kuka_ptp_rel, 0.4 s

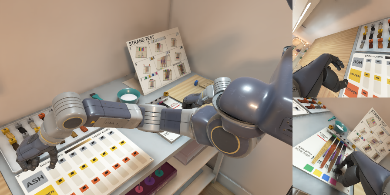R joints 55 31 -99 124 -2 -94 53, 398 -107 43, 5 -3 -100, 100 -4 5, 10, tips 16 29 124, 15 65 125, 7 44 65, -10 42 57, -22 41 52. L joints 1 64 61 95 -42 -88 -32, 457 525 165, 0 -1 -100, -71 -70 1, 36, tips 16 -21 124, 24 -72 126, 6 -72 125, -10 -40 66, -22 -39 60. Torso joints 540. Base. Camera -43 627 692, 58 -59 -56, -70 -72 3

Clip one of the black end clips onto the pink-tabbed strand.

R: PTP_REL {A1 8.60, A2 -0.16, A3 -8.25, A4 3.94, A5 -0.86, A6 2.72, A7 1.92}
R: GRIP(11.9)
R: SET_middle({middle_x 0.0, middle_y 0.0, middle_z 3.9})
R: SET_ring({ring_x 0.1, ring_y -0.2, ring_z 2.5})
R: SET_little({little_x 0.4, little_y -1.2, little_z 3.3})
L: GRIP(36.0)
